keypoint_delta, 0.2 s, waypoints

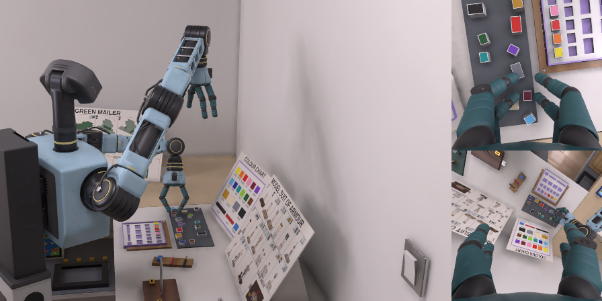R -78 468 1845, 0 100 0, -63 0 78, 112, tips 19 -66 131, 19 66 131, -19 66 131, -19 -66 131. L -164 888 2050, 2 93 -36, -100 0 -5, 23, tips 19 20 131, 19 -20 131, -19 -20 131, -19 20 131. Base. Camera 931, 1 31 95, 100 -2 0

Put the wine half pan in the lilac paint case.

R500500500500500500500500500t500500500i500500500m500500500r500500500 L499506499500500501500500501i500501500m500500500r500500499 B500500500
